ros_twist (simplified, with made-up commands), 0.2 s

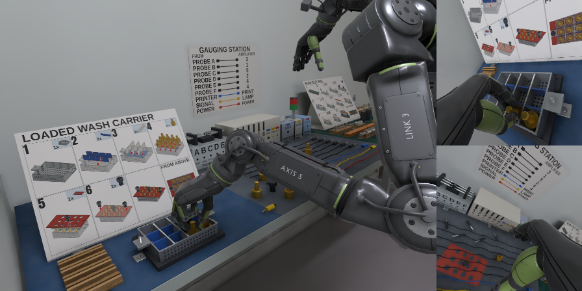R 424 51 363, 0 0 -100, 100 0 0, 96, tips 15 -12 123, 21 106 124, 4 106 125, -13 107 122, -28 104 102. L 207 547 50, 6 8 -100, -50 -86 -10, 6, tips 15 -37 123, 23 -57 124, 7 -59 125, -10 -42 56, -22 -42 51. Base. Camera -326 694 394, 89 -36 -29, -40 -92 -6

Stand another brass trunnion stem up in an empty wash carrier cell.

right_twist: {linear: {x: 0.000, y: 0.000, z: 0.000}, angular: {x: 0.00, y: 0.00, z: 0.00}}
right_gripper: {position: 0.096}
right_thumb: {thumb_x: 0.000, thumb_y: 0.000, thumb_z: 0.000}
right_index: {index_x: 0.000, index_y: 0.000, index_z: 0.000}
right_middle: {middle_x: 0.000, middle_y: 0.000, middle_z: 0.000}
right_ring: {ring_x: 0.000, ring_y: 0.000, ring_z: 0.000}
right_little: {little_x: 0.000, little_y: 0.000, little_z: 0.000}
left_twist: {linear: {x: 0.001, y: 0.000, z: 0.003}, angular: {x: 0.00, y: 0.00, z: 0.02}}
left_gripper: {position: 0.010}
left_thumb: {thumb_x: 0.000, thumb_y: 0.034, thumb_z: 0.004}
left_index: {index_x: 0.002, index_y: -0.028, index_z: 0.003}
left_middle: {middle_x: 0.001, middle_y: -0.031, middle_z: 0.006}
left_ring: {ring_x: 0.000, ring_y: 0.000, ring_z: 0.000}
left_little: {little_x: 0.000, little_y: 0.000, little_z: 0.000}
cmd_vel: {linear: {x: 0.000, y: 0.000}, angular: {z: 0.00}}
